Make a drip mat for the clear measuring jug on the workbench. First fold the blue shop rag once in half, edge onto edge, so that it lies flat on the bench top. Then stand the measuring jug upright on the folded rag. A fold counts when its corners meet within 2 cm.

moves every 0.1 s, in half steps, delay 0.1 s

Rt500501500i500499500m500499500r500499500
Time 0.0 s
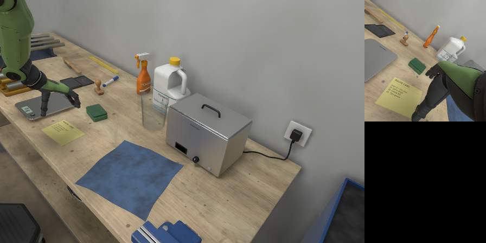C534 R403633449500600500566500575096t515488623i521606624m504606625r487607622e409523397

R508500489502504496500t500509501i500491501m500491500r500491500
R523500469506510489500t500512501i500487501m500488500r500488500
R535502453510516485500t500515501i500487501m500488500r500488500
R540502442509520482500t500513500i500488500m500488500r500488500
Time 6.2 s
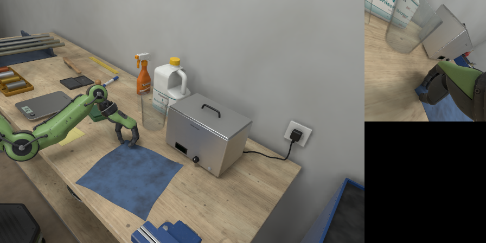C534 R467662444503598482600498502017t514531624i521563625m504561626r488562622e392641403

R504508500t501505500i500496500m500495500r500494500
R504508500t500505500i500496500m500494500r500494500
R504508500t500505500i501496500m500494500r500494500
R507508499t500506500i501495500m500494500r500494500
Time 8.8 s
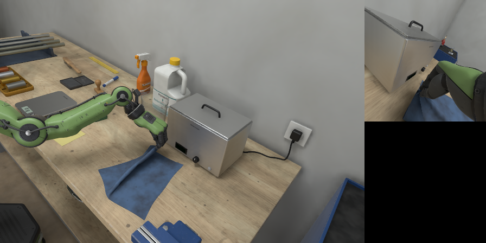C534 R502648429523597510589483459000t515538626i521550625m504548627r487547622e404624403

R539558478522512489500m500493496
R524548486516510491500i498490496
R509528491509506496500
Rt502518494i499493497m501494497
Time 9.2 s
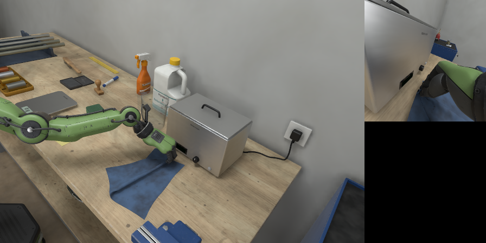C534 R512659425531593522584484448000t514539626i521550625m504549627r487547622e405622404

Rt502514496i500495498m501495497
hold
R500500500
Rt501512497i500496499m500497498r500501500
Rt501503498i500504500m500505499r499508500
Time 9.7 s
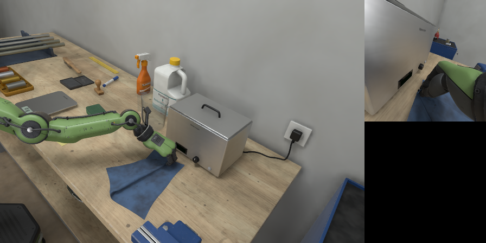C534 R512660424531592523583485447000t514539626i521551626m504549627r488547622e405622404

Rt501491499i500513501m500514500r500516500
Rt501486498i500515500m501518499r500518501
Rt500486499i500516499r501510499
Rt500493500i500508499r500507499
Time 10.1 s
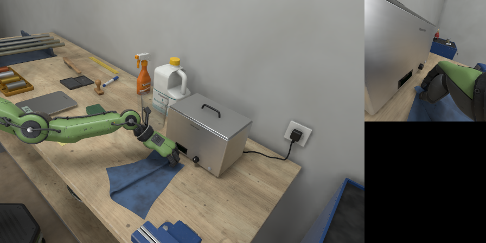C534 R512660424531592523583485447014t515532625i521561627m504562626r487562622e405622404

Rm500502500
hold
hold
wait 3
R500492500
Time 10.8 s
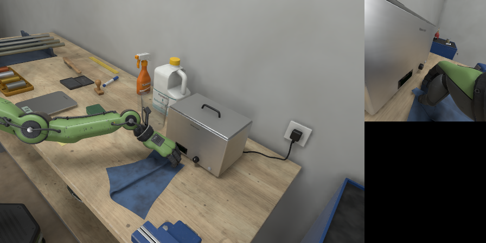C534 R512660424531592523583485447028t515525625i521569626m504568625r487569621e405622404

R500480500
R500470500
R499468502
R499476502499502502500
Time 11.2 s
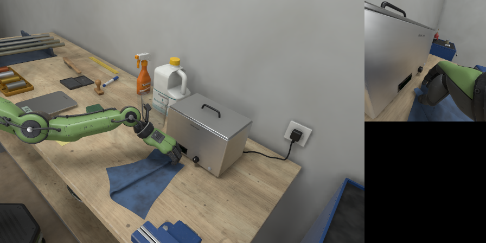C534 R512656424532592522583484446028t515525625i521569626m504568625r487569621e405622404

hold
R500498500500500500500
hold
hold
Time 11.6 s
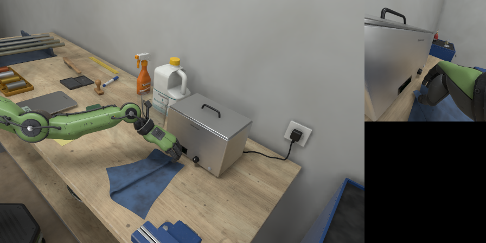C534 R512654424531592522583485446028t515525625i521569626m504568625r487569621e406621404

R498496499
R498486499e500488500
R500470500e500470500
R499454502e500456500
